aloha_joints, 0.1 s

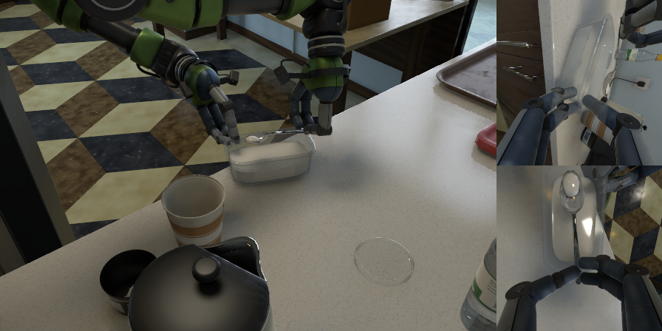R joints -35 35 47 -33 -96 -85, 542 52 74, -20 1 -98, -44 89 10, 0, tips 0 -8 129, 12 8 131, -12 8 130. L joints -4 -24 87 122 -54 50, 406 42 59, 56 -62 -55, 37 -40 84, 4, tips 0 14 145, 12 -11 146, -12 -3 145. Torso joints 836. Camera 544 -625 534, -12 77 -63, 99 14 -2
[-0.065, -0.410, 1.518, 2.121, -0.948, 0.881, 0.03, 0.000, 0.014, 0.145, 0.012, -0.011, 0.146, -0.012, -0.003, 0.145, -0.612, 0.611, 0.827, -0.574, -1.681, -1.486, 0.00, 0.000, -0.008, 0.129, 0.012, 0.008, 0.131, -0.012, 0.008, 0.130, 0.836]

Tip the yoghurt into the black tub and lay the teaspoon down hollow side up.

[-0.065, -0.408, 1.513, 2.122, -0.949, 0.878, 0.00, 0.000, 0.007, 0.144, 0.012, -0.009, 0.145, -0.012, -0.003, 0.144, -0.612, 0.613, 0.824, -0.574, -1.681, -1.485, 0.00, 0.000, -0.004, 0.126, 0.012, 0.004, 0.129, -0.012, 0.005, 0.129, 0.836]
